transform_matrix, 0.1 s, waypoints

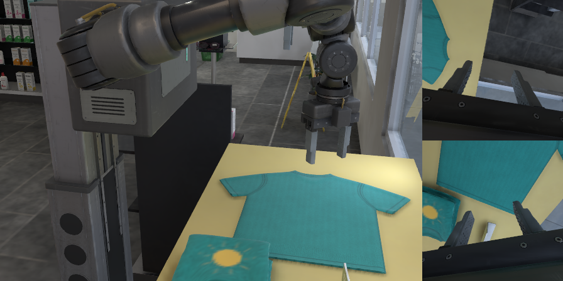R 475 -53 1022, -1 0 -100, 80 60 0, 68. L 337 518 1144, 0 0 -100, 0 100 0, 68. Base. Camera 455 -1006 1432, -22 90 -38, 97 23 0
right matrix: -0.598 0.801 -0.005 0.475 0.801 0.598 0.000 -0.053 0.003 -0.004 -1.000 1.022; gripper: 0.068
left matrix: -1.000 0.000 0.003 0.337 0.000 1.000 -0.004 0.518 -0.003 -0.004 -1.000 1.144; gripper: 0.068
base: 0.000 0.000 0.000

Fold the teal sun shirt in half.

right matrix: -0.488 0.873 0.003 0.499 0.873 0.488 0.002 -0.067 0.000 0.004 -1.000 0.992; gripper: 0.064
left matrix: -1.000 0.000 0.000 0.337 0.000 1.000 0.000 0.519 0.000 0.000 -1.000 1.144; gripper: 0.064
